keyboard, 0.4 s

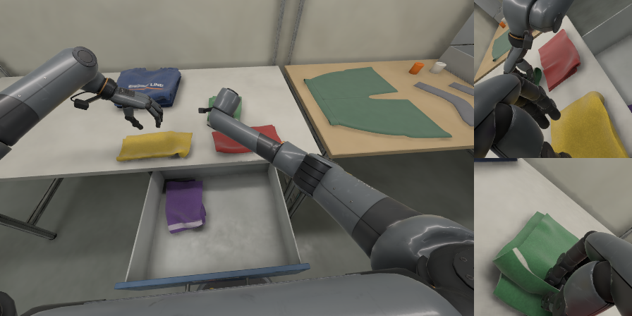R -54 514 624, -1 99 15, -3 -15 99, 2, tips 16 39 122, 24 57 125, 6 57 125, -13 51 121. L -310 418 477, 3 100 1, -96 3 -27, 42, tips 17 -18 124, 26 -76 125, 6 -76 125, -15 -76 121. Base. Head -5 52. Camera 1365, 0 79 62, 100 0 0

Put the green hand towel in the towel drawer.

R> r3 w5 k1 z47 thumb -6 -60 18 index 4 48 10 middle 0 36 5 ring -3 27 0
